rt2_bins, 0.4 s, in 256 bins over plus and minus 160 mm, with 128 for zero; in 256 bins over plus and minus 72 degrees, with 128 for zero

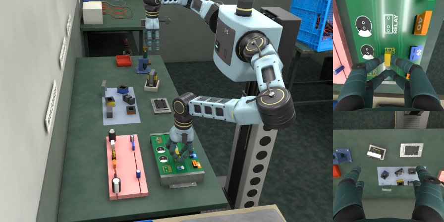R 360 -322 277, 0 0 -100, 0 100 0, 112, tips 19 -66 131, 19 66 131, -19 66 131, -19 -66 131. L 347 288 68, 4 0 -100, -100 0 -4, 6, tips 18 9 130, 19 -13 131, -19 -4 130, -19 6 130. Base. Camera 596 1181 826, -18 -83 -52, -98 19 4

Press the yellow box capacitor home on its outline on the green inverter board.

0 128 128 128 128 128 128 0 128 128 128 128 128 128 128 128 128 128 128 128 128 127 124 128 127 129 255 128 128 128 128 128 128 128 128 128 128 128 128 128 128 128
